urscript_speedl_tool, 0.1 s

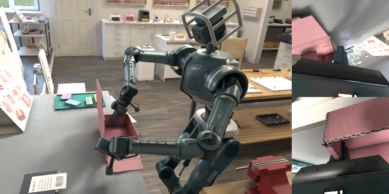R -152 659 1177, -47 87 -14, 28 -1 -96, 9. L -147 629 879, -42 59 69, -85 -53 -7, 0. Base. Camera 688, 2 39 92, 100 -5 0

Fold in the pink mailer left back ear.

speedl(in_tool([0.000, 0.000, 0.000, 0.00, 0.00, 0.00]), a=5) # right
rq_move(235) # right
speedl(in_tool([-0.082, -0.102, -0.022, 0.12, 0.48, 0.92]), a=5) # left
rq_move(255) # left
set_base([0.000, 0.000, 0.00])
